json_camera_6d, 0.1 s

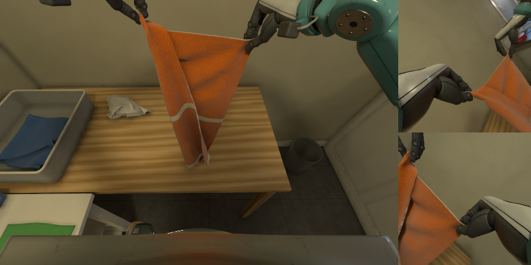R 116 -211 407, -29 25 92, -22 -96 18, 0, tips 16 38 125, 21 50 126, 3 47 125. L -120 -241 351, 27 21 94, -51 86 -4, 0, tips 15 -38 126, 21 -52 126, 5 -51 127. Base. Head 0 54. Camera 757, 0 -58 -81
{"right": {"position": [0.116, -0.211, 0.407], "rotation": [-0.929, 0.151, -0.337, -0.222, -0.957, 0.184], "gripper": 0.000, "thumb": [0.016, 0.038, 0.125], "index": [0.021, 0.050, 0.126], "middle": [0.003, 0.047, 0.125]}, "left": {"position": [-0.120, -0.241, 0.351], "rotation": [0.818, 0.469, -0.333, -0.510, 0.859, -0.044], "gripper": 0.000, "thumb": [0.015, -0.038, 0.126], "index": [0.021, -0.052, 0.126], "middle": [0.005, -0.051, 0.127]}, "base": [0.000, 0.000, 0.000], "head": [0.000, 0.949]}

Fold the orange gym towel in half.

{"right": {"position": [0.118, -0.221, 0.390], "rotation": [-0.950, 0.161, -0.266, -0.207, -0.967, 0.152], "gripper": 0.000, "thumb": [0.019, 0.070, 0.111], "index": [0.019, 0.029, 0.115], "middle": [0.005, 0.038, 0.120]}, "left": {"position": [-0.126, -0.238, 0.359], "rotation": [0.883, 0.387, -0.267, -0.416, 0.907, -0.060], "gripper": 0.000, "thumb": [0.019, -0.071, 0.110], "index": [0.019, -0.032, 0.116], "middle": [0.005, -0.037, 0.119]}, "base": [0.000, 0.000, 0.000], "head": [0.000, 0.948]}
